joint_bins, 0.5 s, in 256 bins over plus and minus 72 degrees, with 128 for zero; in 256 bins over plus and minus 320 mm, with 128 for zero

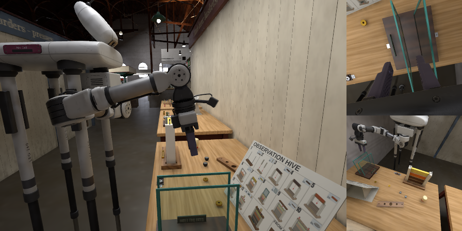R joints 106 96 -74 103 -80 94 -1, 560 -392 355, 17 0 -99, 0 -100 0, 41. Torso joints 673. Base. Camera 485 -910 560, 4 98 -19, 100 -4 -3

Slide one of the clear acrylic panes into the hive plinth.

130 119 117 135 117 119 130 95 128 128 128 128
